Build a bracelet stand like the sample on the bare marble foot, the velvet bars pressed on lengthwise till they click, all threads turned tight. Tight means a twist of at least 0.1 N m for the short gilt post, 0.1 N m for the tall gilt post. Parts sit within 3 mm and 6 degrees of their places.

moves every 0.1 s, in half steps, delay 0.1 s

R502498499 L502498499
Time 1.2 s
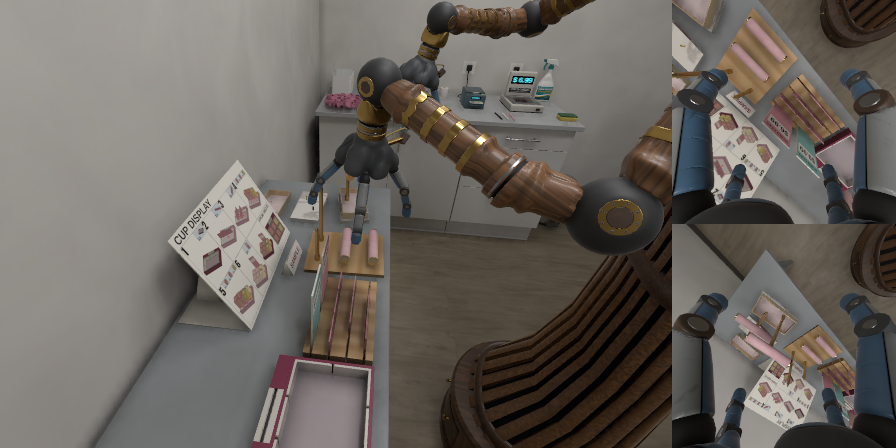C535 R556587533474596502491500400195t500390679i609500679m500609679r391500679e665521584 L516606427493599514599508490195t500610679i610500679m500390679r390500679e598565353

R512498506
R527498516
R549498532
R568498545
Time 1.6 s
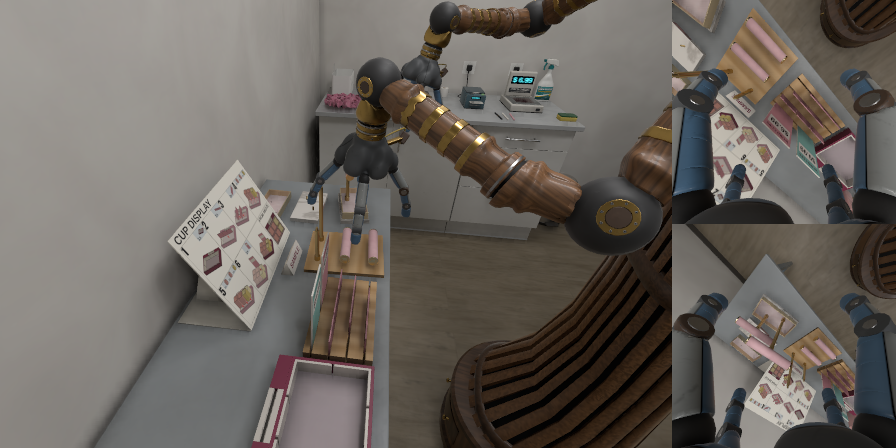C535 R560587536474596502491500400195t500390679i609500679m500609679r391500679e668521585 L516606427494599514599508490195t500610679i610500679m500390679r390500679e598565353

R568500545
R553498537
R531498523 L501500497
hold
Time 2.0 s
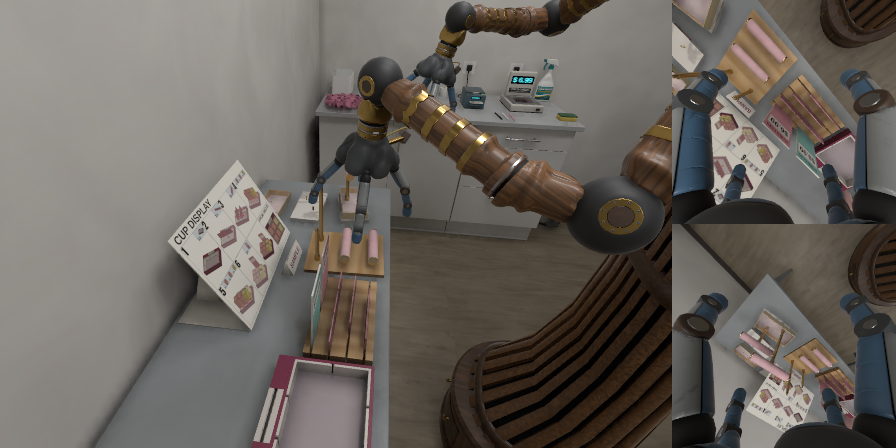C535 R572587545473596502491500400195t500390679i609500679m500609679r391500679e684520588 L517606427493599513599508490195t500610679i610500679m500390679r390500679e598565353

R501500497
hold
hold
hold
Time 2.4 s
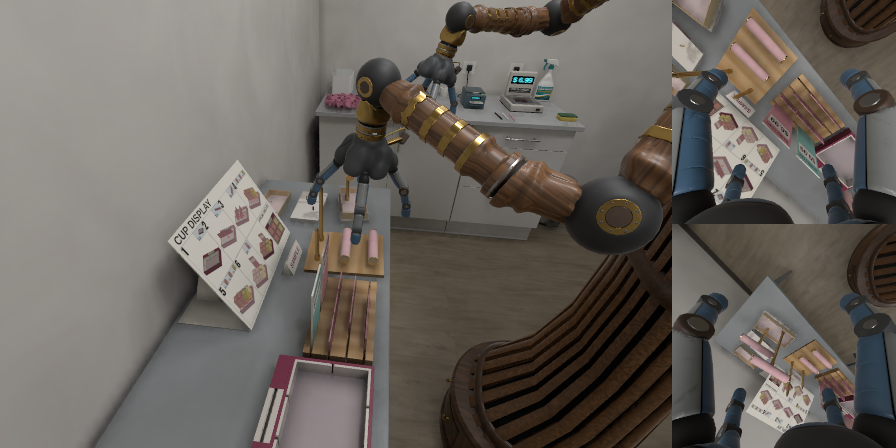C535 R572587546474597502491500400195t500390679i609500679m500609679r391500679e686520589 L516606427494599513599508490195t500610679i610500679m500390679r390500679e598565353

hold
R505494496
hold
R503498496
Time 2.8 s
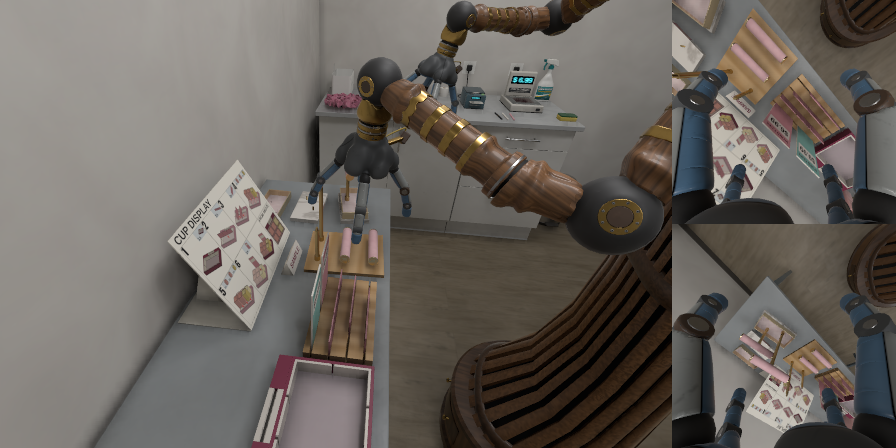C535 R573586546474596502491500400195t500390679i609500679m500609679r391500679e686519589 L516606427493599513599508490195t500610679i610500679m500390679r390500679e598565353

hold
hold
hold
B502501501
B507504503
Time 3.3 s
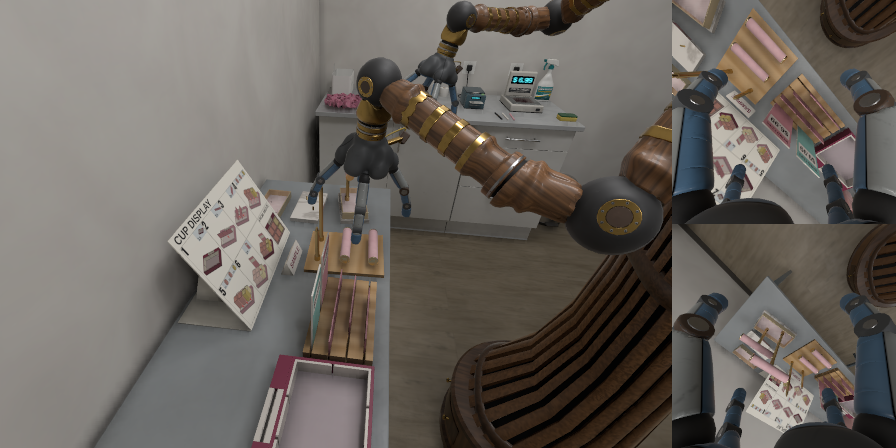C535 R573586546474597502491500400195t500390679i609500679m500609679r391500679e686519589 L516606427494599513599508490195t500610679i610500679m500390679r390500679e598565353

B514508505
B520512508
B526515510
B531518512
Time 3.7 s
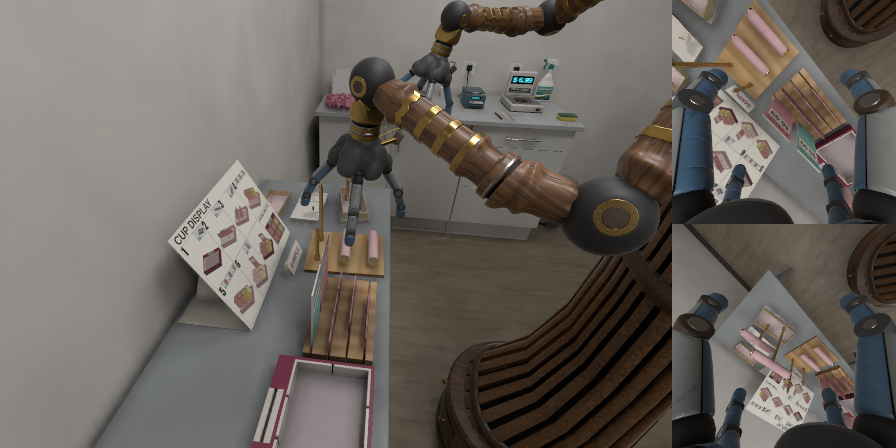C535 R566586543473596502493500400195t500390679i609500679m500609679r391500679e677520587 L511606423493599513599508492195t500610679i610500679m500390679r390500679e593564350

B535521514
B538523516
B541524516
B543525517
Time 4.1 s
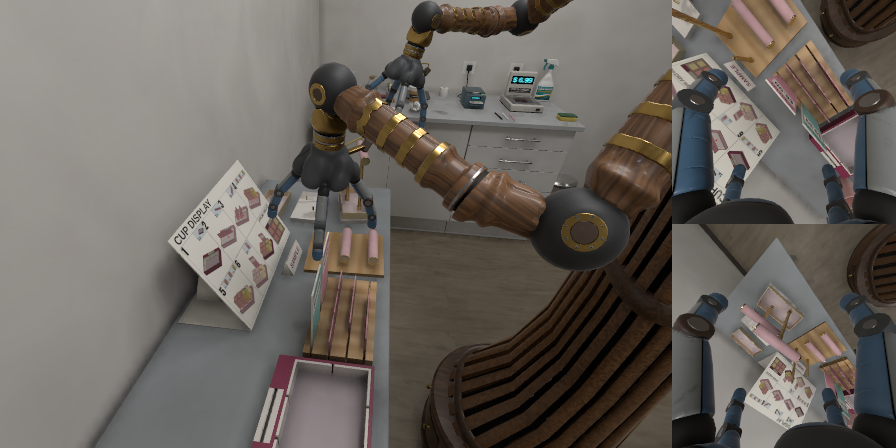C535 R543587534474597501497500400195t500390679i609500679m500609679r391500679e653520583 L493606412493599513600508496195t500610679i610500679m500390679r390500679e579565342

B544526518
B545527518
B545527518
B543526518
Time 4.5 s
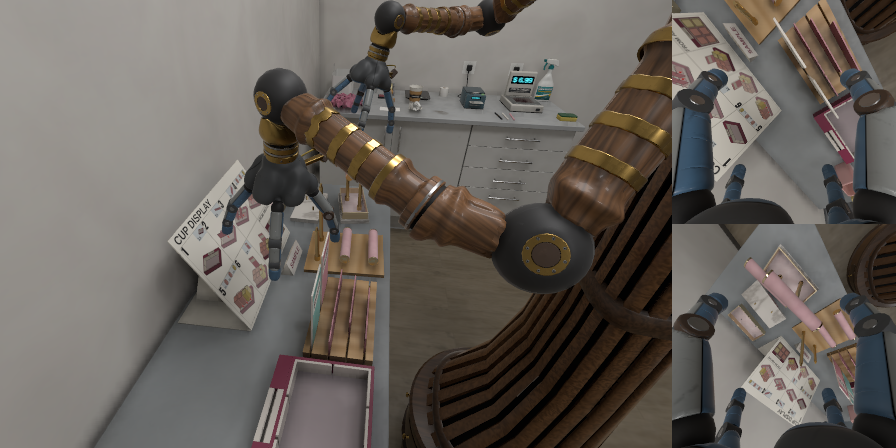C535 R515587521474597499502500400195t500390679i609500679m500609679r391500679e622519576 L472606397492599513600508501195t500610679i610500679m500390679r390500679e561565332

R503496497 B541524517
B538522515
B534520514
B530518512
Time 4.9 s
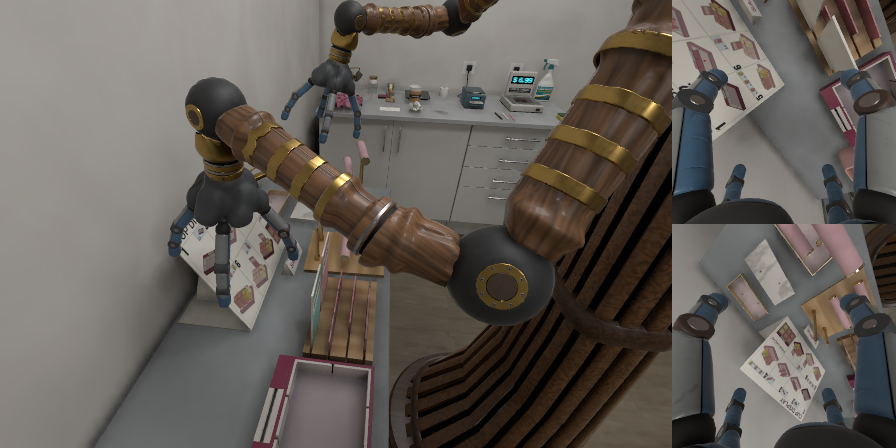C535 R489586507474597498507500400195t500390679i609500679m500609679r391500679e594519569 L452606381492599512599508507195t500610679i610500679m500390679r390500679e546565321

B525515510
B520511508
B514507506
B507504503
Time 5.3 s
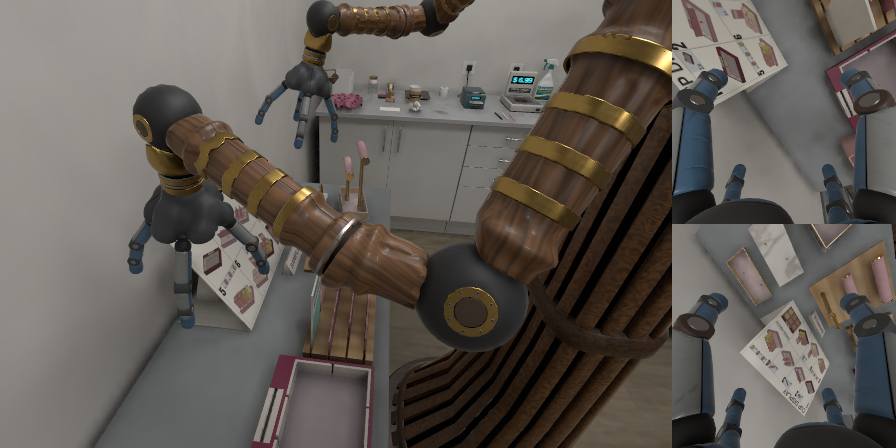C535 R473586498474597497511500401195t500390679i609500679m500609679r391500679e576519563 L441606370491599512599508510195t500610679i610500679m500390679r390500679e536565314

hold
hold
hold
hold
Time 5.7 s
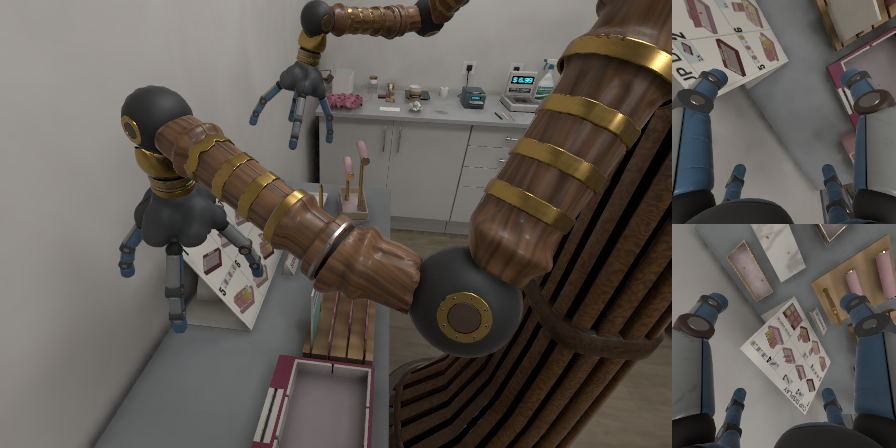C535 R472586497474597497511500401195t500390679i609500679m500609679r391500679e574519562 L440606369491599512599508510195t500610679i610500679m500390679r390500679e535565313

hold
hold
hold
hold
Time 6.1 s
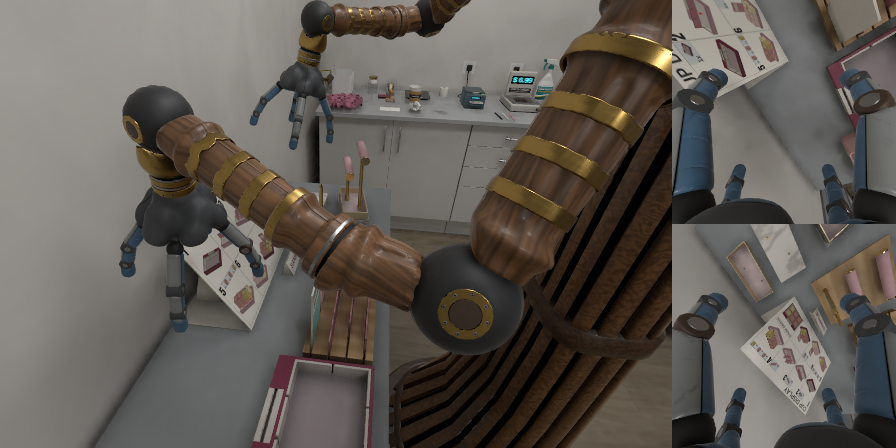C535 R471587497474597497511500401195t500390679i609500679m500609679r391500679e573519562 L439606369491599512599508510195t500610679i610500679m500390679r390500679e534565313

hold
hold
Rt500502499i496500500m500496500r504500500
Rt500504500i488500503m500481505r519500505
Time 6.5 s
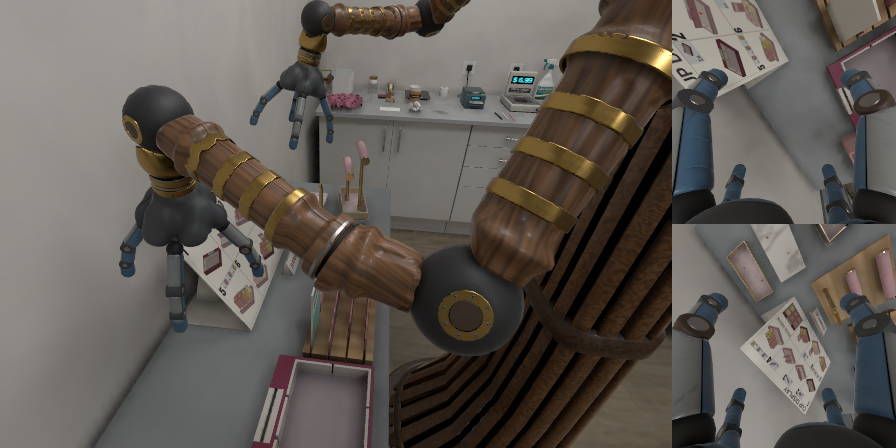C535 R472586497474596497511500401195t500390679i609500679m500609679r391500679e574519562 L440606369491599512599508510195t500610679i610500679m500390679r390500679e535565313

Rt500506501i487500503m500481505r519500505
Rt500508502i488500503m500481504r519500504
Rt500507501i491500501m500481503r519500503
Rt500506501i493500501m500481502r519500502
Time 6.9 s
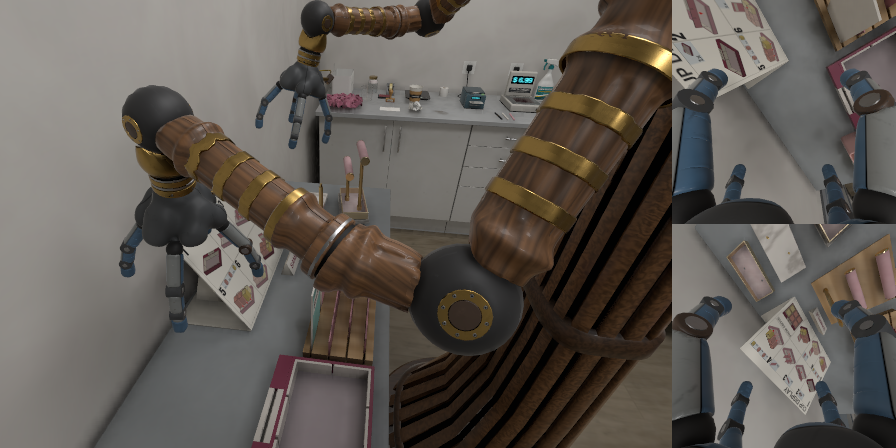C535 R471586497474597497511500401173t500397680i596500682m500590684r410500684e573519562 L439606369491599512599508510195t500610679i610500679m500390679r390500679e535565313

Rt500507500i494500500m500481501r519500501
Rt500508500i494500500m500485500r519500500
Rt500508500i495500500m500489499r519500499
Rt500510499i495500499m500492498r519500498
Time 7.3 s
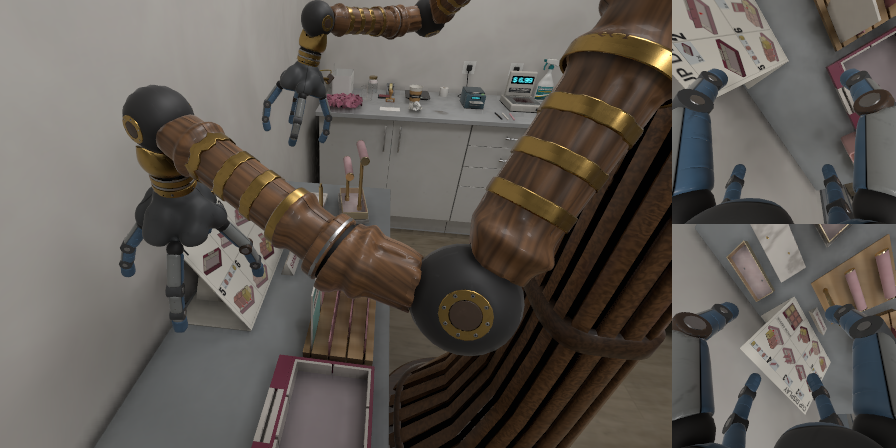C535 R471586497474597497511500401141t500407680i588500682m500568685r433500685e574519562 L439606369491599512599508510195t500610679i610500679m500390679r390500679e535565313

Rt500511499i495500499m500494498r519500497
Rt500508499i495500499m500494498r518500496
Ri495500499m500494498r518500495
Ri495500498m500494497r518500494
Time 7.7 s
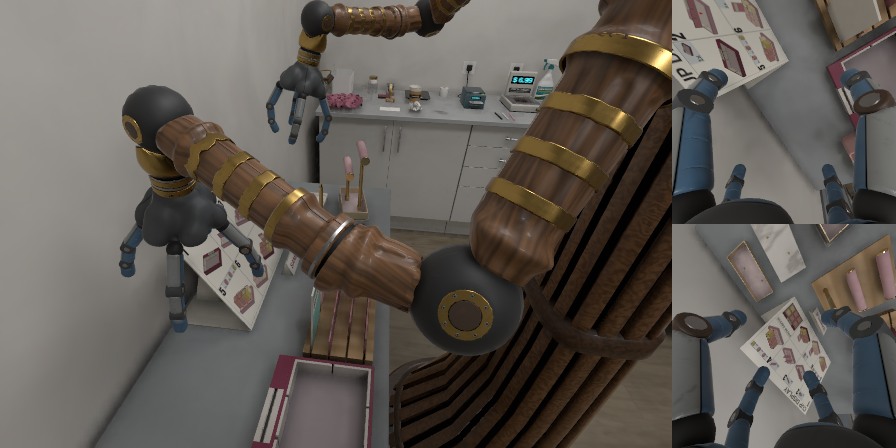C535 R471586497474597497511500401119t500419679i581500681m500558683r457500682e573519562 L439606369491599512599508510195t500610679i610500679m500390679r390500679e535565313

R501498498i495500498m500495497r517500493
R499500496i495500498m500495497r517500492
Rr516500491
Rr516500491
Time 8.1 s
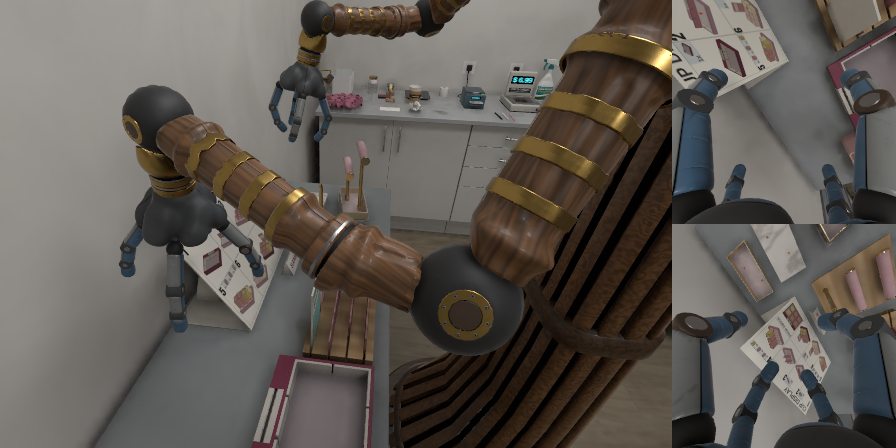C535 R471587497474597497511500401111t500420679i574500679m500551680r478500674e573519562 L439606369491599512599508510195t500610679i610500679m500390679r390500679e535565313

Ri499500500r515500490
Rr514500489
R499502504504496499500r514500488 L507500486499500504500
R491512515509488496500r513500488 L517504467497500511500
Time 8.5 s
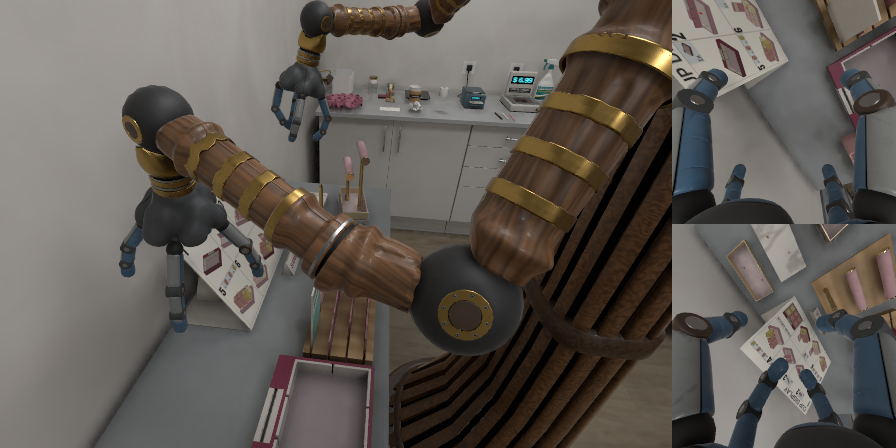C535 R471587497474597497511500401109t500420679i572500679m500550679r497500662e573520562 L439606369491599512599508510195t500610679i610500679m500390679r390500679e535565313

R486518520513482495500r512500488 L522506454494498518500
R487520522513480495500r511500489 L524506449493498520500e582542533
R487520522513480495500r510500490 L526506448493498522500e594548563
R489518521513482495500r509500491 L523506453493498520500e589542577
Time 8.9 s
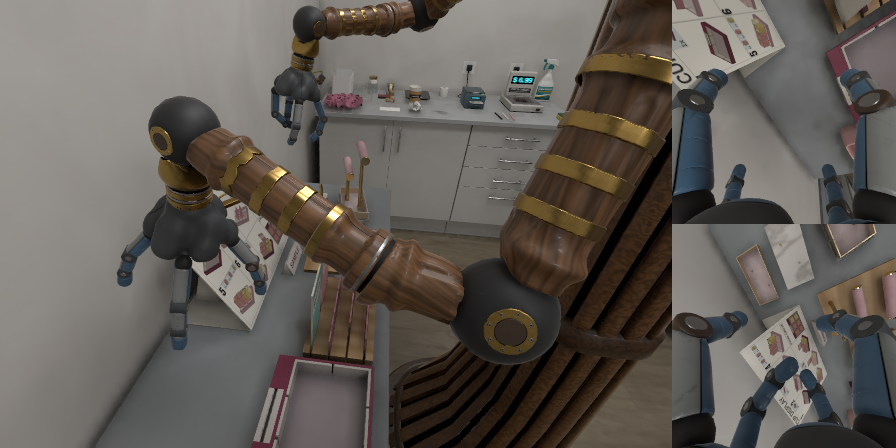C535 R468591501477597502523507403109t500420679i572500679m500550679r512500648e568515562 L443607360479597508597520510195t500610679i610500679m500390679r390500679e549572316

R492514516511486495500r507500493 L519504460492498518500e573530581
R491512515511488495500 L516504463494498516500e562522584
R492512510509486494500 L514504466494496516500
R491512513509486494500 L514504464494496516500
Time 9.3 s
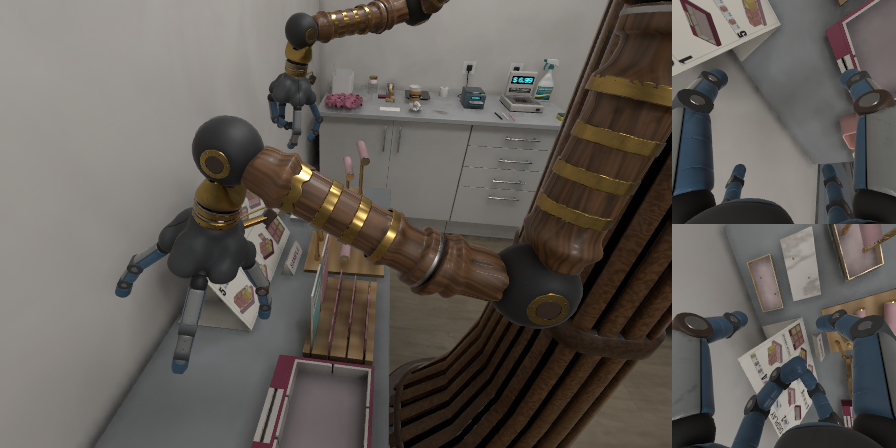C535 R466594506481598508535515408109t500420679i572500679m500550679r522500639e562512562 L446608351465594505593534510195t500610679i610500679m500390679r390500679e567579336

R488516517515480492500 L517504459492498516500e548500610
R485524524518474489500 L520506454491498515500e541494593
R481526525517470486500 L515506470494498510500
R481524525519470485500
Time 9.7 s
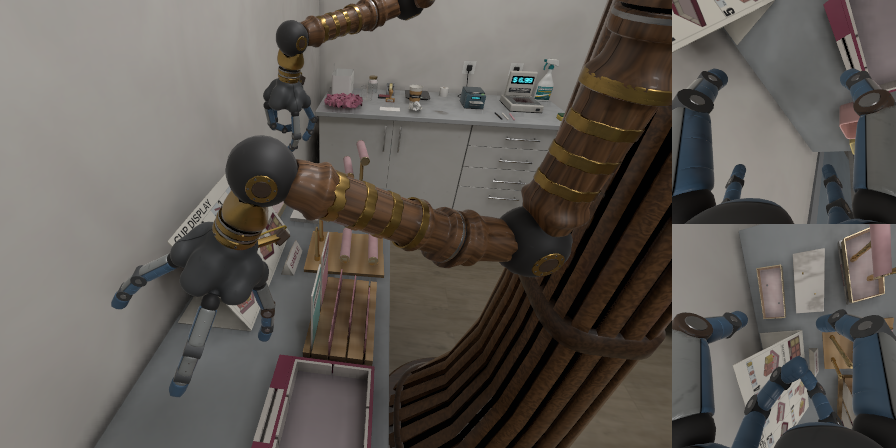C535 R463599511486598515551520416109t500420679i572500679m500550679r522500638e555507560 L449608343454589500589546509195t500610679i610500679m500390679r390500679e578580360

R481524523519470485500 L501502496
R481524525517470484500
R482524527517472484500 L503500497
R484524527517472484500
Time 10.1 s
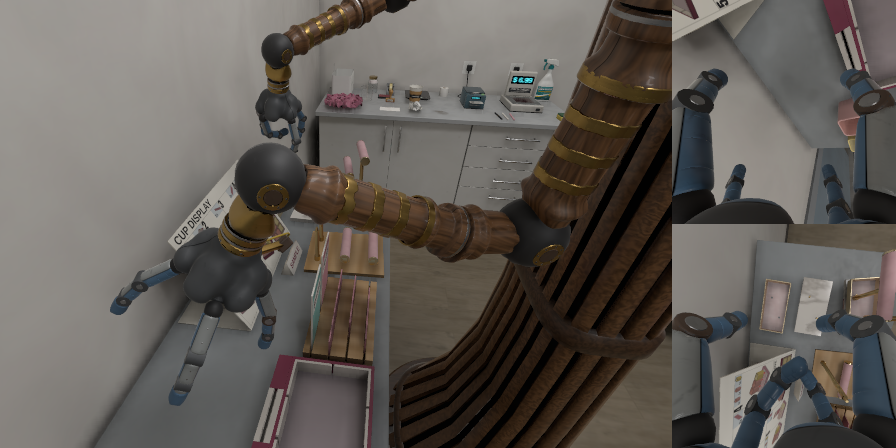C535 R458605517493596526571523434109t500420679i572500679m500550679r522500638e544503556 L449609341453588499588547509195t500610679i610500679m500390679r390500679e579580363

R484524527516470482500
R482526527514472480500
R482528527514472480500
R480528528514472480500
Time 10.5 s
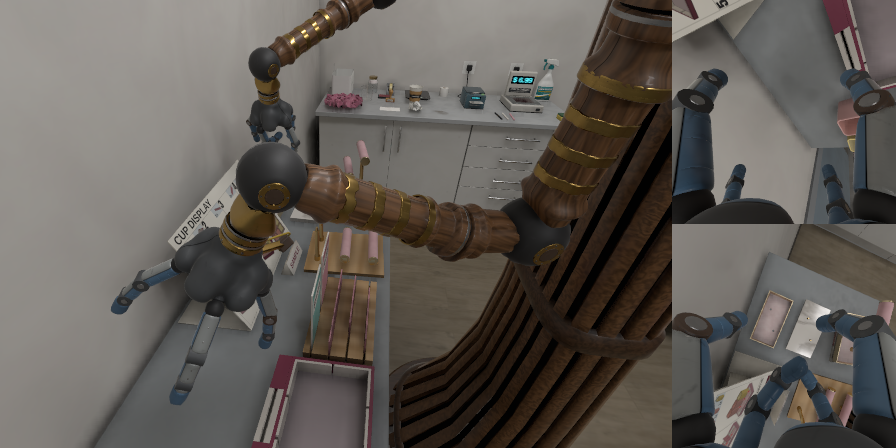C535 R454611524500593536587518454109t500420679i572500679m500550679r522500638e533501550 L449609341453588498588547509195t500610679i610500679m500390679r390500679e580579364

R479528530514472480500
R480528530514474480500
R484526527510478483500
R489520521507484486500
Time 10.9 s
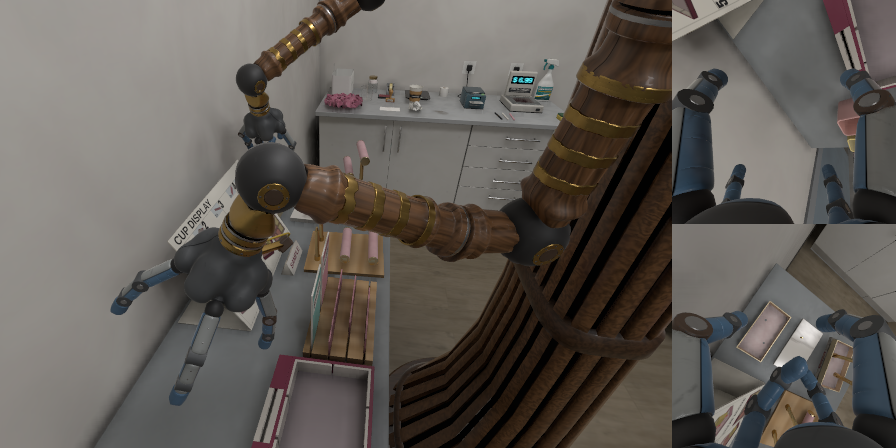C535 R449618532506589546597506475109t500420679i572500679m500550679r522500638e524502541 L449609341453588498588547509195t500610679i610500679m500390679r390500679e580579364

R495510512504490493500
hold
hold
hold
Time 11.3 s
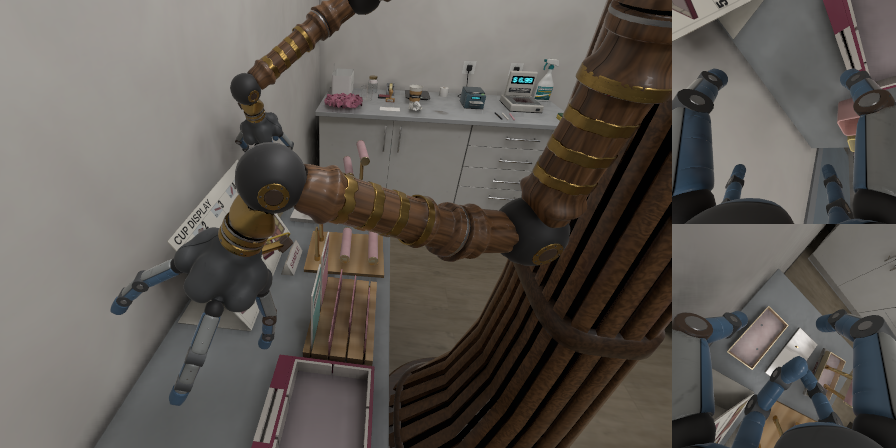C535 R447622535509587549599500483109t500420679i572500679m500550679r522500638e521503537 L449609341453588498588547509195t500610679i610500679m500390679r390500679e580579364

hold
hold
L503500495
hold
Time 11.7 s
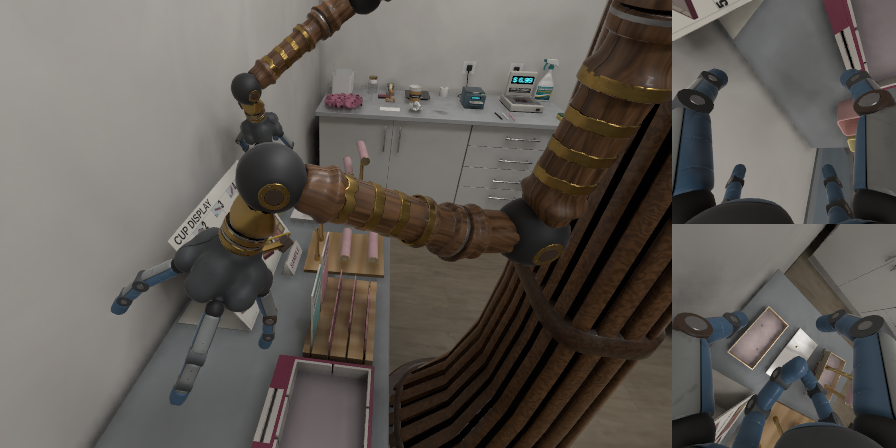C535 R447621535508587549599500483109t500420679i572500679m500550679r522500638e521503537 L449609341453588498588547509195t500610679i610500679m500390679r390500679e580579364

hold
L503498497
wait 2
R501500498 L501502498
R501508498e492510492 L501512498e493514487
R503520497e492522494 L501524498e493528489
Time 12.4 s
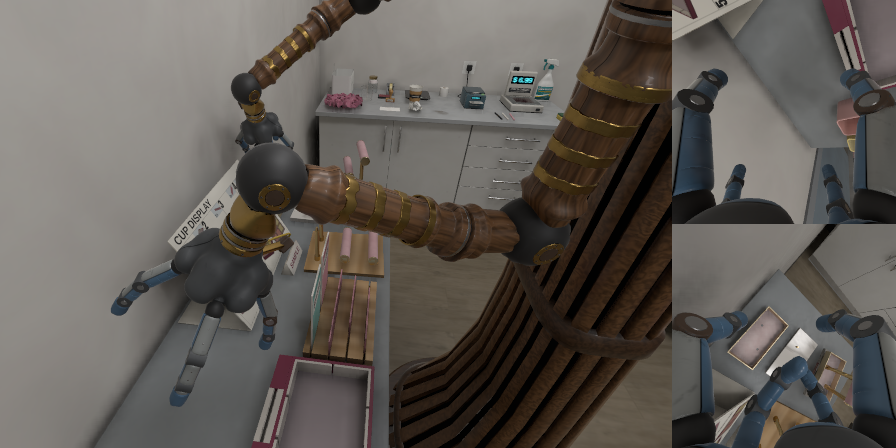C535 R447622535508587549599500483109t500420679i572500679m500550679r522500638e521503537 L449609341453588498588547509195t500610679i610500679m500390679r390500679e580579364

R503532497e495538495 L503534497e493538489
R501542498e496548491 L503542497e496542493
R501552498e495554489 L502552500e497542497
R501546498e496550491 L502548500e496542493
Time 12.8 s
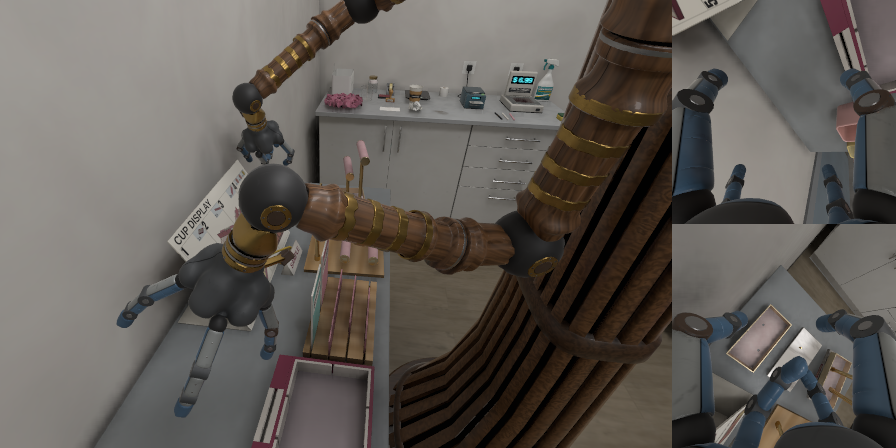C535 R447629535508587549599500483109t500420679i572500679m500550679r522500638e521510537 L449617341453588498588547509195t500610679i610500679m500390679r390500679e580587364

R501540498e496546493 L503542497e496542491
R501538498e496544493 L503540497e496542491
R503536497e497542495 L503538497e493542489
R503534497e497542495 L503538497e493542489
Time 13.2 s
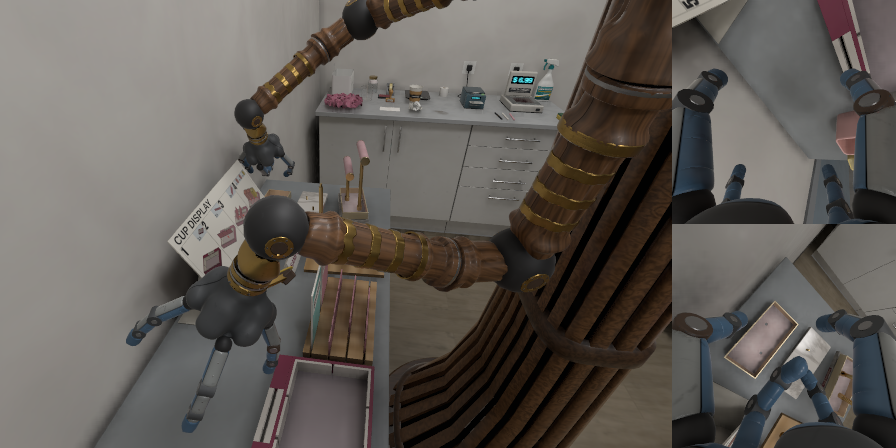C535 R447640535508587549599500483109t500420679i572500679m500550679r522500638e520520536 L449627341453588498588547509195t500610679i610500679m500390679r390500679e580596364

R501536498e497544495 L501538498e493542489
R501538498e496544493 L501538498e493542489
R502540500e496546493 L501540498e496542491
R502536500e497544495 L501540498e496542491
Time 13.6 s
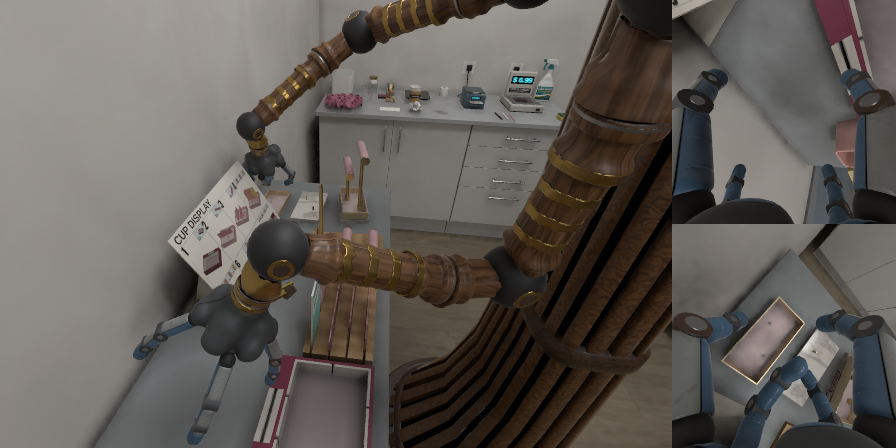C535 R447649535508587549599500483109t500420679i572500679m500550679r522500638e520529536 L449636341453588498588547509195t500610679i610500679m500390679r390500679e580605364

R503536497e497544495 L503540497e496542491
R503536497e497542495 L503538497e496542491
R501536498e497542495 L502536500e494542491
R501530498e495540497 L502532500e493542487
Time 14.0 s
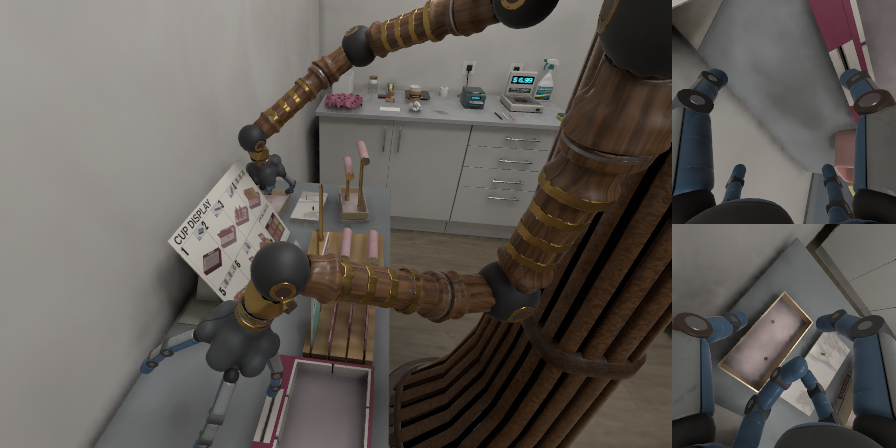C535 R447658535508587549599500483109t500420679i572500679m500550679r522500638e521538536 L449645341453588498588547509195t500610679i610500679m500390679r390500679e580614364

R501520498e498530499 L501522498e492536483
hold
L503502497
hold
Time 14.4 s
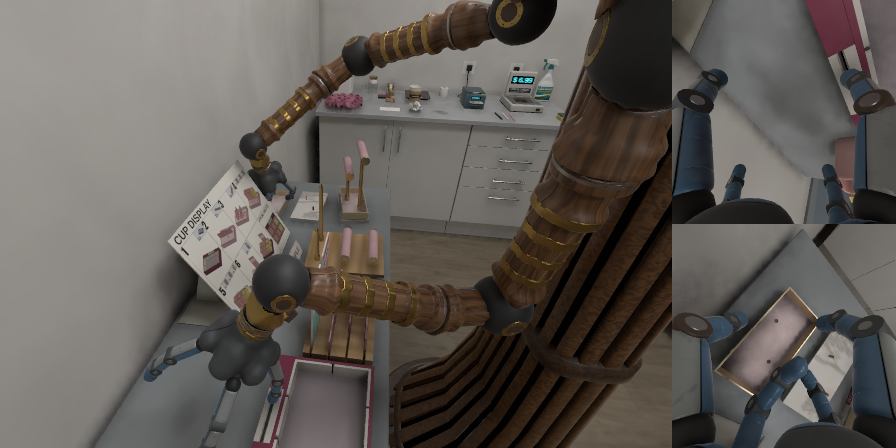C535 R447662535508587549599500483109t500420679i572500679m500550679r522500638e521544537 L449650341453588498588547509195t500610679i610500679m500390679r390500679e579621363

hold
hold
R502512501
R505526505
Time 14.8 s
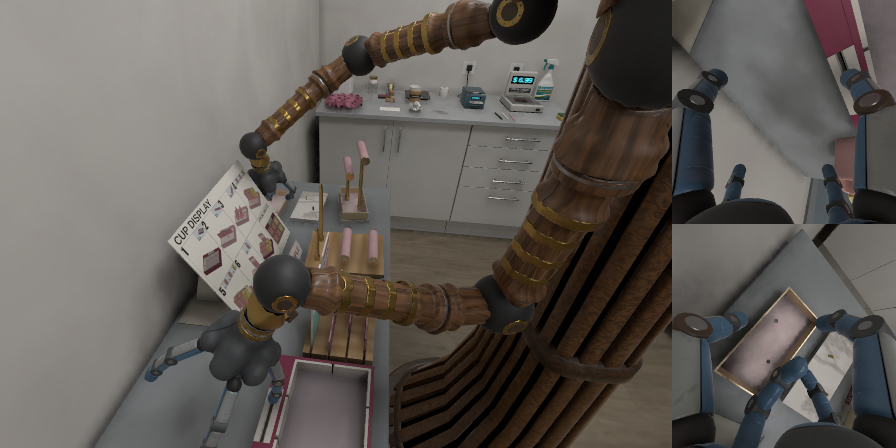C535 R447662535508587549599500483109t500420679i572500679m500550679r522500638e521544537 L450650341453588498588547509195t500610679i610500679m500390679r390500679e580621364

R506532507
R504530507
R503530505
R503528505
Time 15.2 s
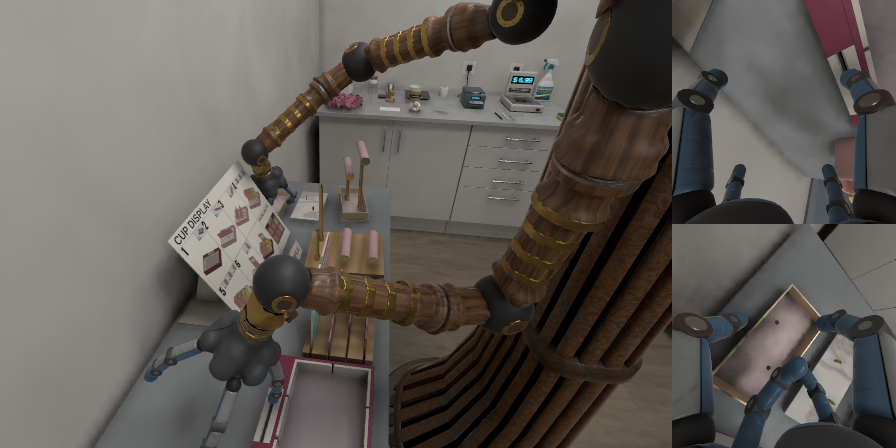C535 R447669537509587549599500483109t500420679i572500679m500550679r522500638e521548535 L449650341453588498588547509195t500610679i610500679m500390679r390500679e580621364

R505518503
hold
hold
hold
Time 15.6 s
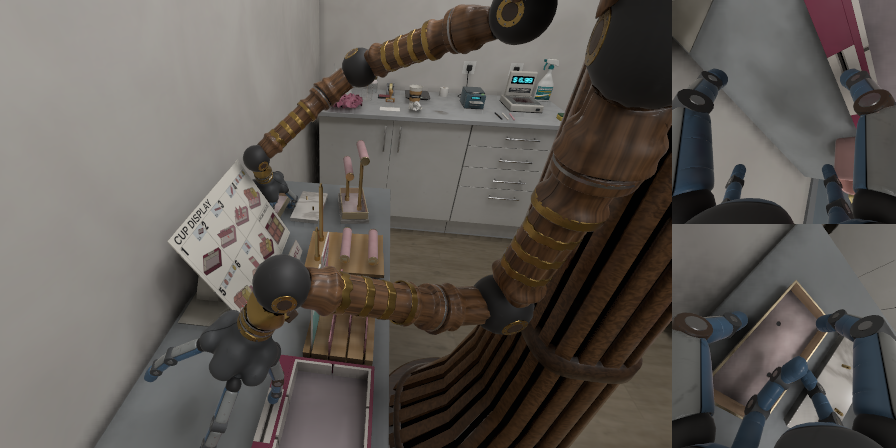C535 R448674538509587549599500483109t500420679i572500679m500550679r522500638e521551534 L449650341453588498588547509195t500610679i610500679m500390679r390500679e580621364

Rt500510499m500491501
Rt500510500m500492502
Rm500491501
Rt500502500m500489499
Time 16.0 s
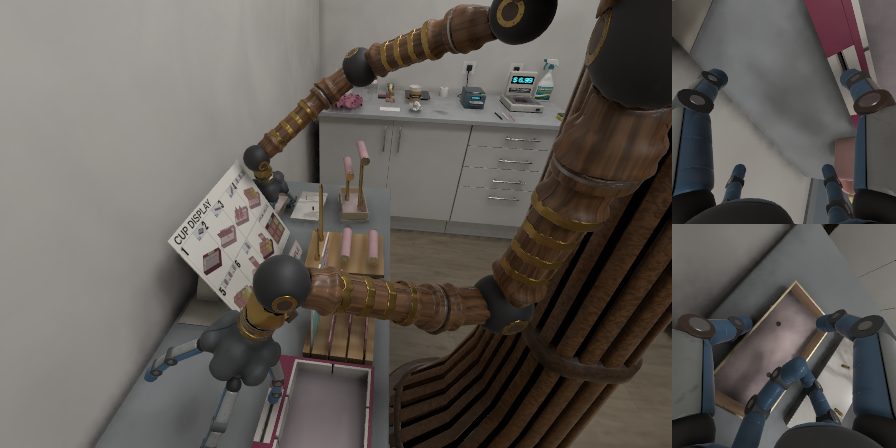C535 R448673538508587549599500483094t500429679i572500679m500543680r522500638e521551534 L449650341453588498588547509195t500610679i610500679m500390679r390500679e580621364

Rt500502500m500490499
Rm500491498
Rt500504499m500487497
Rt500505499m500485495
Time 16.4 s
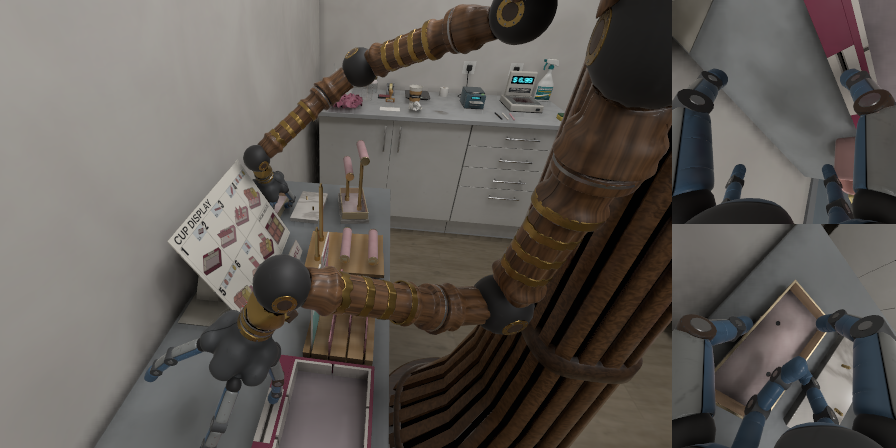C535 R448673538508587549599500483088t500429679i572500679m500537680r522500638e521551534 L450650341453588498588547509195t500610679i610500679m500390679r390500679e580621364

Rt500507499m500484494
Rt500510499m500484493
Rt500513499
Rt500515499
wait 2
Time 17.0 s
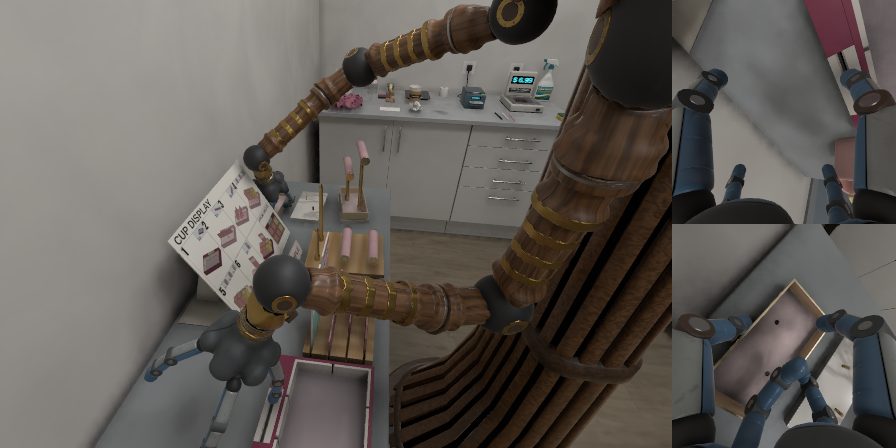C535 R448673538508587549599500483086t500428679i572500679m500534680r522500638e521551534 L449650341453588498588547509195t500610679i610500679m500390679r390500679e580621364

R501494498500502500500
R501480498
R501464498
R504458501
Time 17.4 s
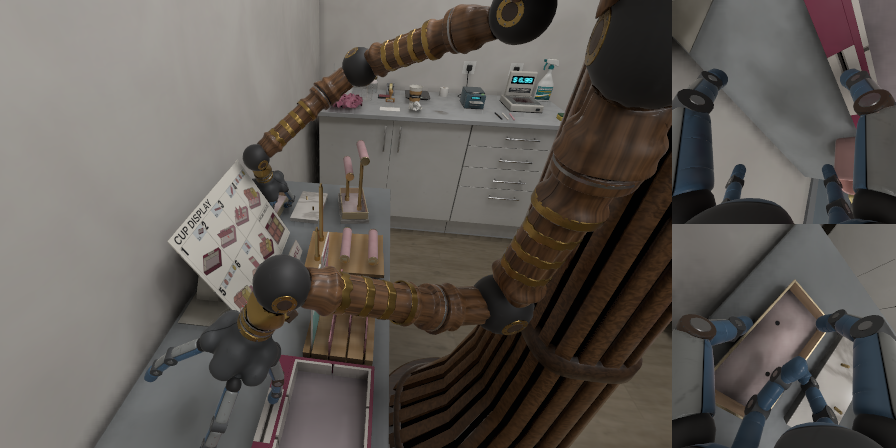C535 R448672538509587549598500482086t500429679i572500679m500535680r522500638e521550534 L449650341453588498588547509195t500610679i610500679m500390679r390500679e580621364

R511460503502498500500
R519450510e508466525
R524440515e514456534
R524444515e516462531
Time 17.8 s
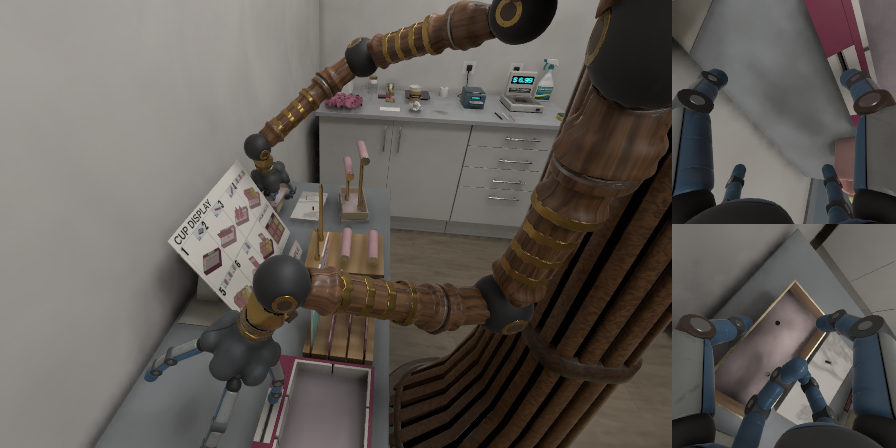C535 R449663539508586550599501484086t500429679i572500679m500535680r522500638e523544540 L449650341453588498588547509195t500610679i610500679m500390679r390500679e580620364

R521458509500500498500e511474520
R511476503 L501498498
hold
hold
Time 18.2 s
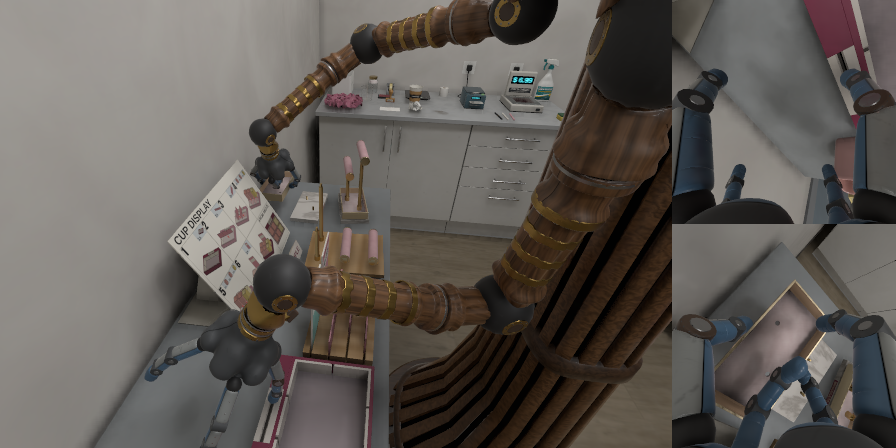C535 R453654542508586550599500484086t500429679i572500679m500535680r522500638e527537546 L450650341453588498588547509195t500610679i610500679m500390679r390500679e580621364

hold
R525502494
R551508490
R573514488
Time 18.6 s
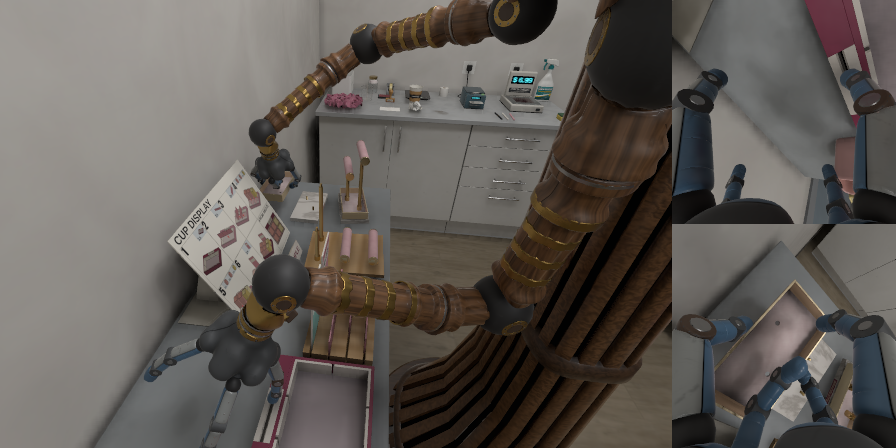C535 R455654542509586550599500484086t500429679i572500679m500535680r522500638e528537547 L449650341453588498588547509195t500610679i610500679m500390679r390500679e580621363

R585518485
R588520482500498502500
R584520483e537504524
R569516487
